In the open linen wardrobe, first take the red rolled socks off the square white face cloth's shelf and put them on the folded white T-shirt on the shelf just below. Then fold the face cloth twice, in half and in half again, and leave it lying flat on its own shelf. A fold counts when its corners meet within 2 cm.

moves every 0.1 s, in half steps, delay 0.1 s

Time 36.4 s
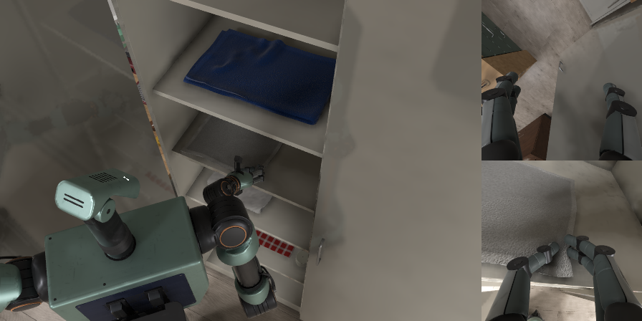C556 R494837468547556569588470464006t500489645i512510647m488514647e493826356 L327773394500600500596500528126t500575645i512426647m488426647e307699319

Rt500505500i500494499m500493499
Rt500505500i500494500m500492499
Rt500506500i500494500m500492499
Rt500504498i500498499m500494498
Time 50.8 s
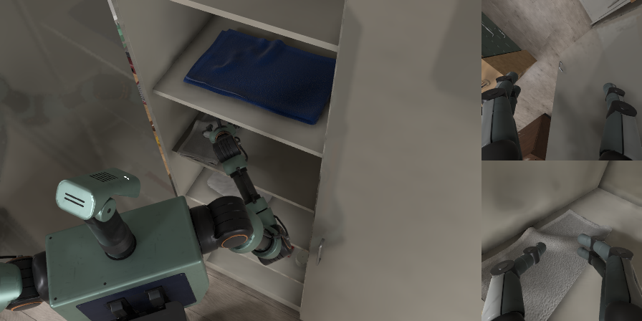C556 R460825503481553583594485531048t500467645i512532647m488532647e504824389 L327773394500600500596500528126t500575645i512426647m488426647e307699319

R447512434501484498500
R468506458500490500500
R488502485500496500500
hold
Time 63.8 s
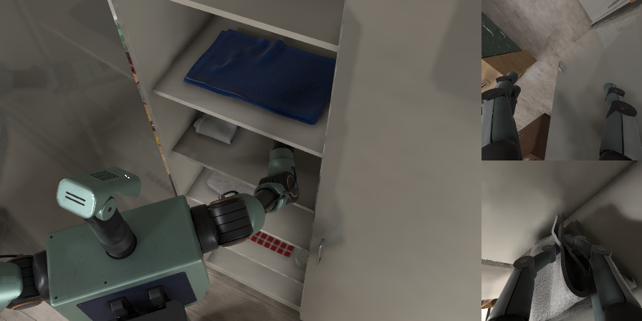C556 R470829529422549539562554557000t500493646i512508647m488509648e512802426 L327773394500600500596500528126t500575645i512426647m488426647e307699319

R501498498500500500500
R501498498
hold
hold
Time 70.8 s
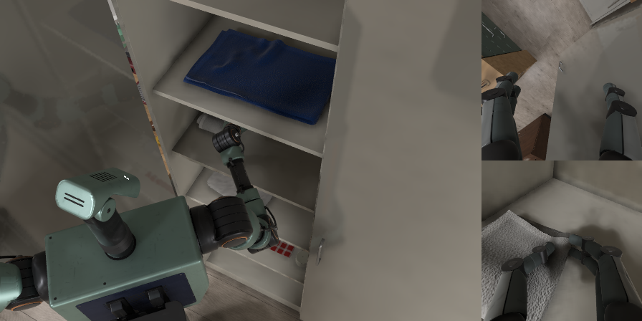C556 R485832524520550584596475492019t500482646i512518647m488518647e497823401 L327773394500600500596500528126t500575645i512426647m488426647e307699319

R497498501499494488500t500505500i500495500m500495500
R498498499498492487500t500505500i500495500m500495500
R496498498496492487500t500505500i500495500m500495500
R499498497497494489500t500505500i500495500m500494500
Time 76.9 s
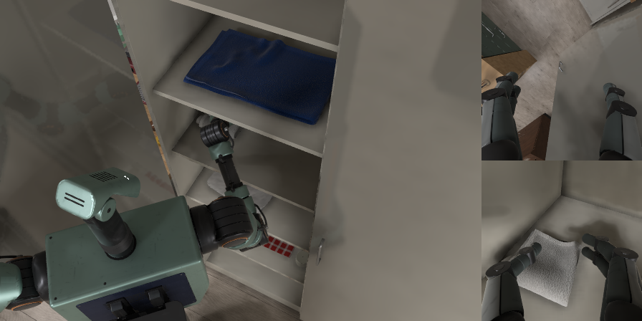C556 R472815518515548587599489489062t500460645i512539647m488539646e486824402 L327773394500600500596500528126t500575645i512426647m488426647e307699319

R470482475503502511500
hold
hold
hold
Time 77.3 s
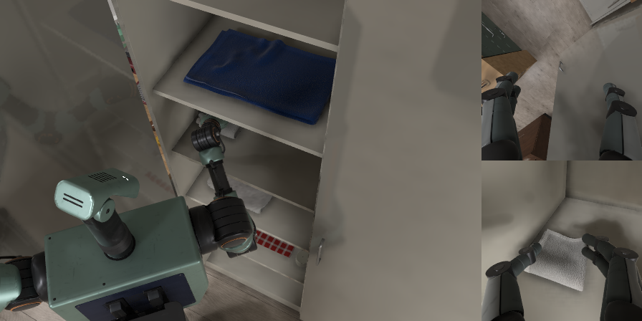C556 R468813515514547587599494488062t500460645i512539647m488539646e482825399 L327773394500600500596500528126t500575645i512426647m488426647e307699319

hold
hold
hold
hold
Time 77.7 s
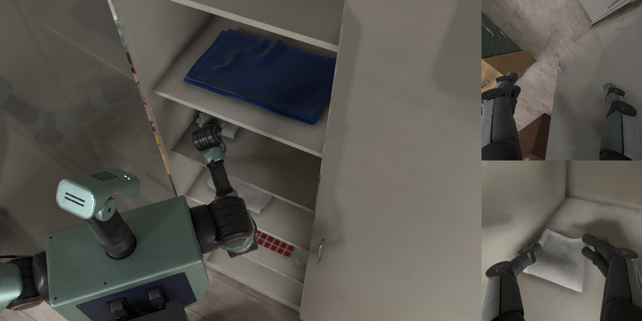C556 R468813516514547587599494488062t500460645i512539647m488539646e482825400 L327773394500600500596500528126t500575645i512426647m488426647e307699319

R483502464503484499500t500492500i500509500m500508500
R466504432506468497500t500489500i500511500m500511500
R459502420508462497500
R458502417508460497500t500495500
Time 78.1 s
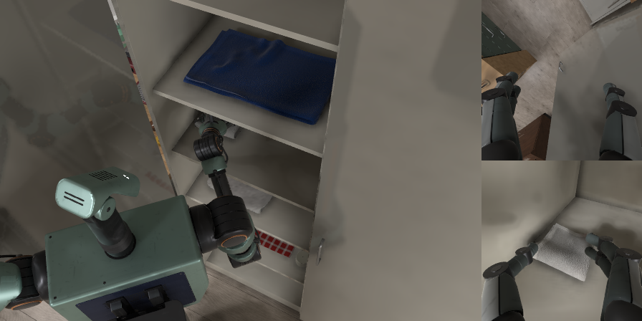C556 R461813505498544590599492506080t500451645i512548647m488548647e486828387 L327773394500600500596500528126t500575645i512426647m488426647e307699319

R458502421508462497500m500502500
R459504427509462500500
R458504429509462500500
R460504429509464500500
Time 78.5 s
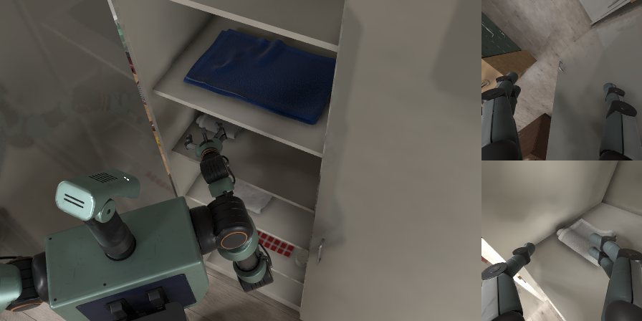C556 R450814486470538588593489536083t500449645i512549647m488550647e494828371 L327773394500600500596500528126t500575645i512426647m488426647e307699319

R461504428510464503500
R466502435508466502500
R481500458506478501500
R494500486
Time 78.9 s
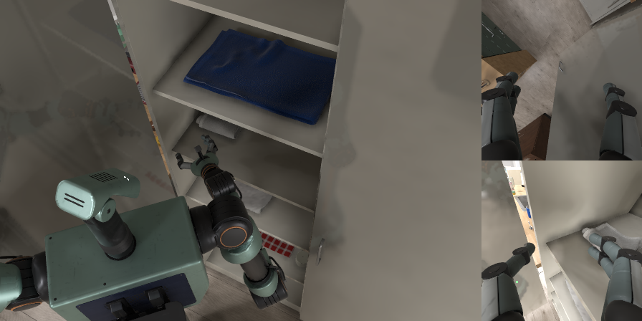C556 R444815475454533582584487552083t500449645i512550647m488550647e503825360 L327773394500600500596500528126t500575645i512426647m488426647e307699319

hold
hold
hold
hold
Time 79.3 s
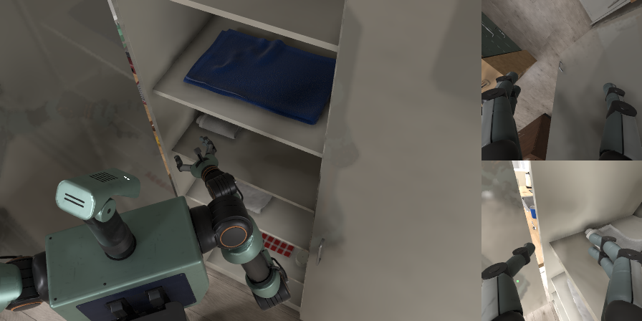C556 R443815475453533582584487553083t500449645i512550647m488550647e503824360 L327773394500600500596500528126t500575645i512426647m488426647e307699319

hold
hold
hold
hold
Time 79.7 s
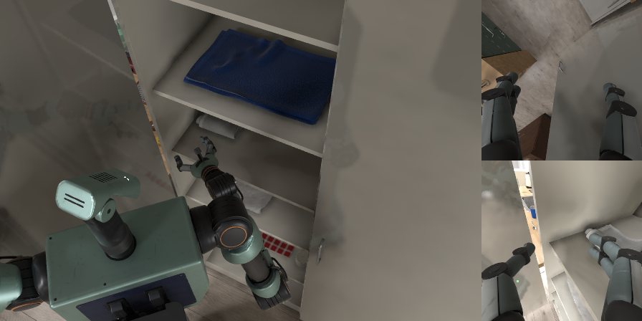C556 R443815475453533582584487553083t500449645i512550647m488550647e503824360 L327773394500600500596500528126t500575645i512426647m488426647e307699319

hold
hold
hold
hold
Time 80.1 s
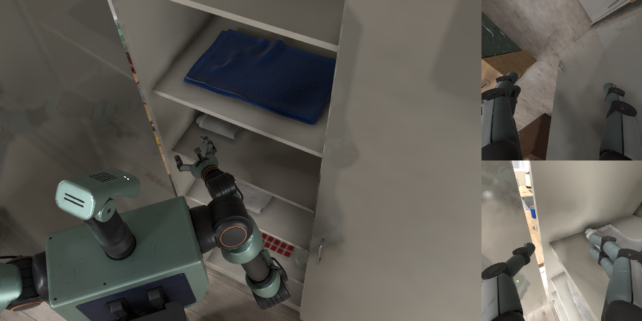C556 R443815475453533582584487553083t500449645i512550647m488550647e503824360 L327773394500600500596500528126t500575645i512426647m488426647e307699319

hold
hold
hold
hold
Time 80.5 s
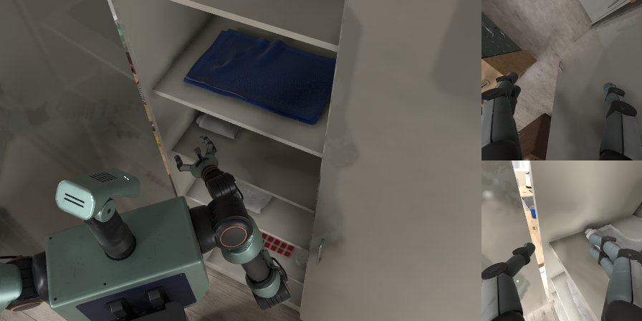C556 R443815475453533582584487553083t500449645i512550647m488550647e503824360 L327773394500600500596500528126t500575645i512426647m488426647e307699319

done
